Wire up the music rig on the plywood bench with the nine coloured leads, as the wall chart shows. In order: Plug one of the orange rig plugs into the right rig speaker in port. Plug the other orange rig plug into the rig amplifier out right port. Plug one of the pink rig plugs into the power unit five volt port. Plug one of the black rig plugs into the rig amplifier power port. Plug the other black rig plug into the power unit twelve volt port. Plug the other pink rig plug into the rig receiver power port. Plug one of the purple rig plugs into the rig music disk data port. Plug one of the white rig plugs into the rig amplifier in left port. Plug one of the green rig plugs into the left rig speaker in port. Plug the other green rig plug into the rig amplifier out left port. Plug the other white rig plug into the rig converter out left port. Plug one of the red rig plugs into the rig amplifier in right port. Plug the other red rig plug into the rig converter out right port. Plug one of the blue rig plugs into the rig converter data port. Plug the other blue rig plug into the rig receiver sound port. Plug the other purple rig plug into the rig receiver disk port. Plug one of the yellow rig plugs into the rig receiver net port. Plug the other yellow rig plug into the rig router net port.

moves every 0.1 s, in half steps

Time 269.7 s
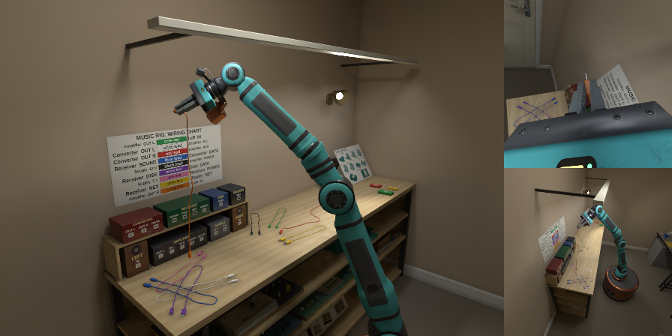C514 R431520536413549490457436564010

hold
hold
hold
hold
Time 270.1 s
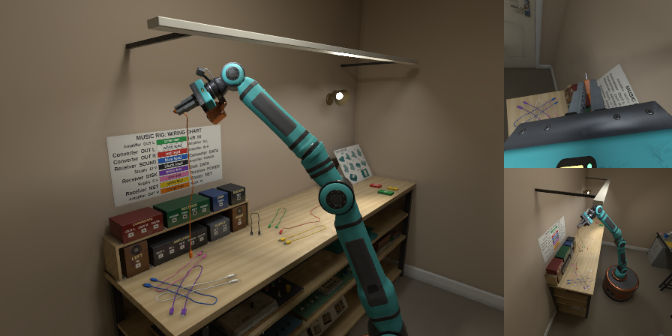C514 R431520536413549490457436564010

hold
hold
hold
hold
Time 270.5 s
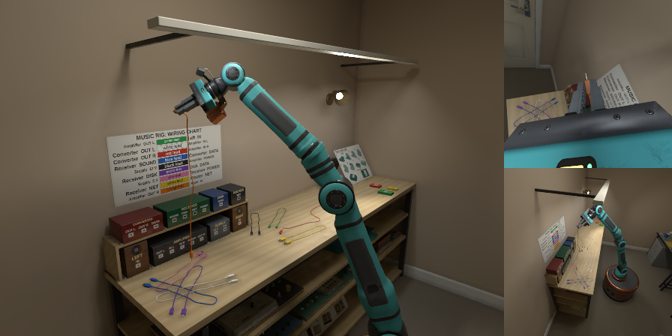C514 R431520536413549490457436564010

hold
hold
hold
hold
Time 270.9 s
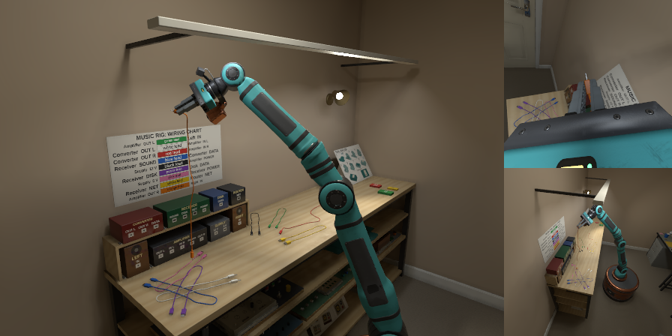C514 R431520536413549490457436564010

hold
hold
hold
hold
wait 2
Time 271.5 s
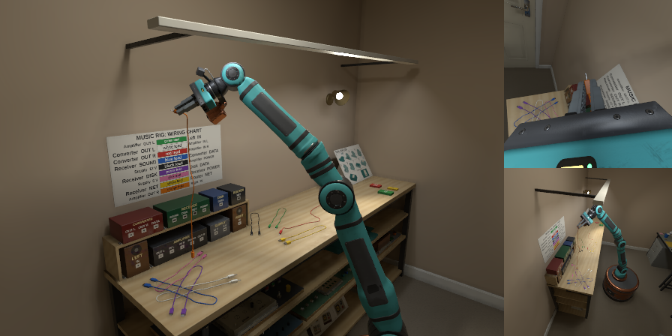C514 R431520536413549490457436564010

hold
hold
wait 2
R505498502
R512500503
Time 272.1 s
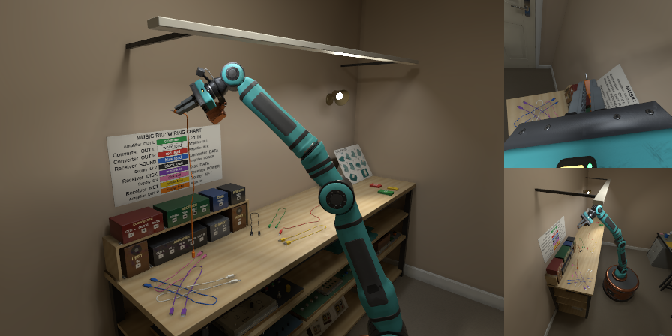C514 R431520536413549490457436564010

R522504506
R549512512503504497500
R573522519507508491500
R602534526509516485500
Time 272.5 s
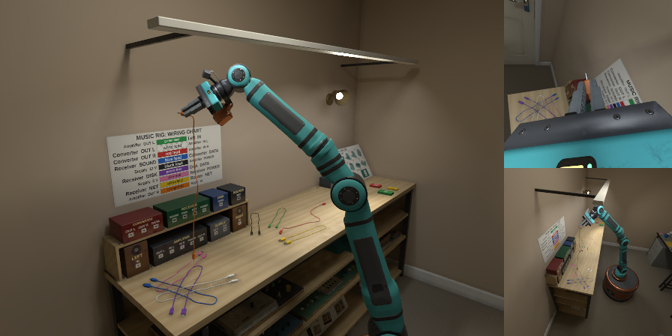C514 R439523538414551493457436564010

R621544533508522483500
R633550536501528482500
R641552539495534478500
R637550541486542478500
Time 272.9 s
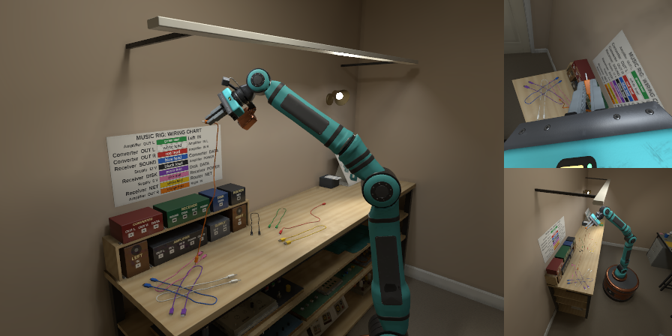C514 R460531544420559506462440571010

R632550543481546476500
R621552548477546477500
R606558554476544475500
R589576564474542476500
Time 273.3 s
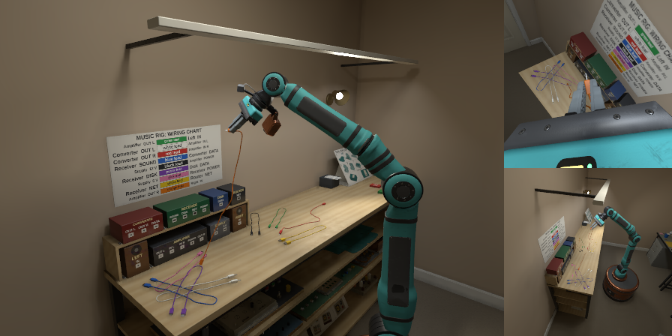C514 R479541552431570517475455586010

R568598573476540475500
R550622581476538475500
R535636587478536475500
R524644592480532474500
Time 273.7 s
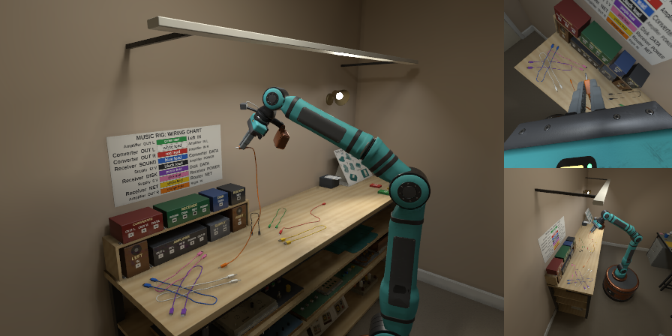C514 R487561565445581520490470595010

R520646596481530476500
R515648596482530479500
R515646596485530485500
R515644596488532492500
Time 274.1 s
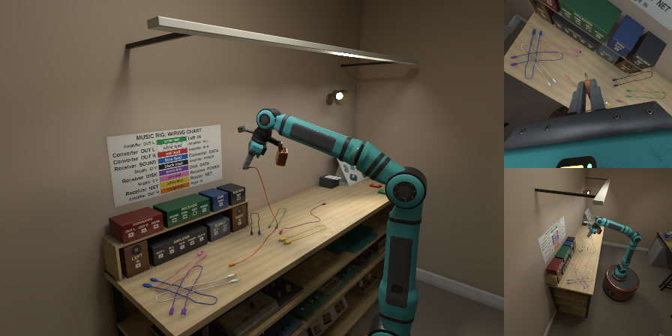C514 R489586581457588519503480598010

R513644597490534498500
R512644599493538503500
R510642598495542509500
R508642599497544512500
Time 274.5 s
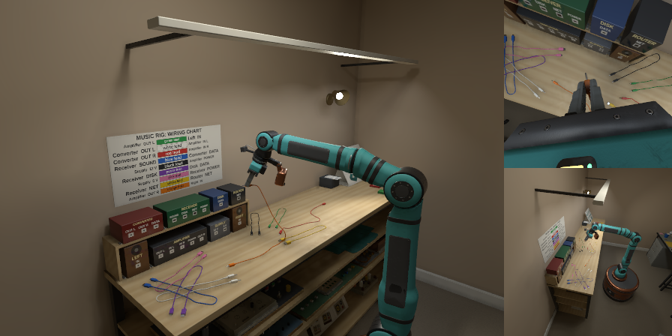C514 R491610598460588524525485596010

R508642599496544517500
R506642600493542520500
R505642598492536523500
R505642598491528524500
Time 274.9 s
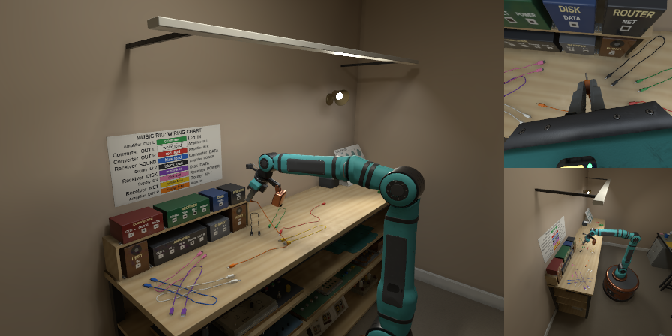C514 R492634614456585530547493588010

R504642596491520524500
R501644598485514522500
R494644598480514519500
R485638596475516517500
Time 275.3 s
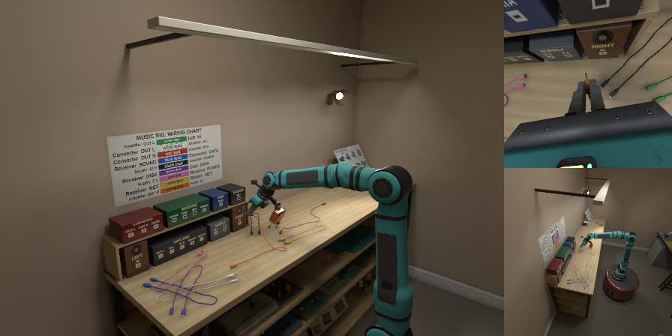C514 R492658630448581527555507583010

R475626589472522516500
R472600571473524514500
R471570554479526511500
R476540534485520506500
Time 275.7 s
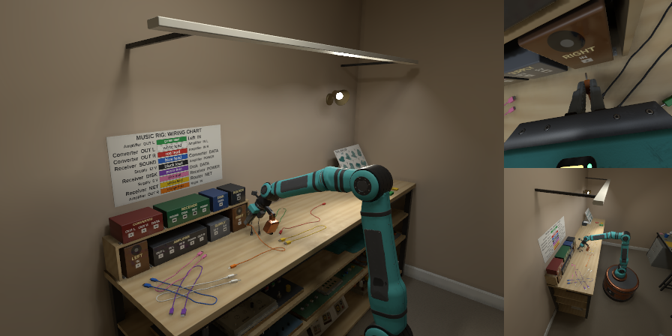C514 R487674642445581522564523573010

R481522521491514504500
R488508512
hold
R496498502
